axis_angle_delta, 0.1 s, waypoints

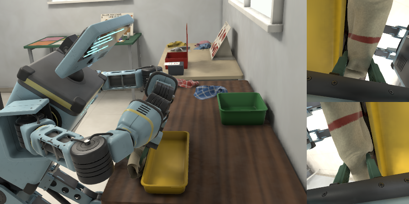R 399 -184 71, -41 0 -91, 91 -6 -41, 35. L 405 -53 70, -41 0 -91, -91 7 41, 42. Base. Camera 607 -1151 645, -13 93 -35, 99 11 -6

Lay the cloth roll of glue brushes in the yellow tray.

right position: 0.9 0.0 0.0; rotation: 0.05 -0.97 -0.23 2.7; gripper: 2.7
left position: 0.9 0.0 0.0; rotation: 0.01 -1.00 0.01 3.3; gripper: 3.4
base: 0.0 0.0 0.0
